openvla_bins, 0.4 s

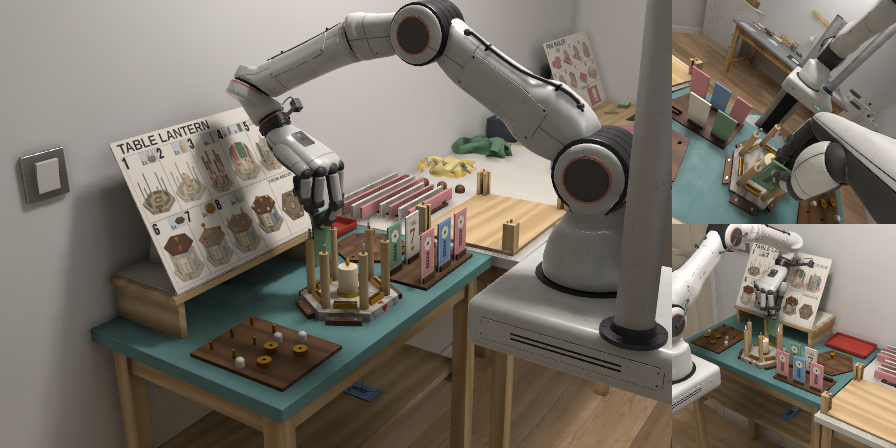R -30 -12 1587, 7 94 33, 79 15 -59, 0, tips 22 55 177, 34 75 178, 9 76 178, -14 58 84, -30 57 77. Base. Camera 720, -3 -93 -35

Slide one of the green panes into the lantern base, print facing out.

128 156 139 128 128 128 0 128 128 128 128 128 128 128 128 128 128 128 128 128 128 128 128 128 128
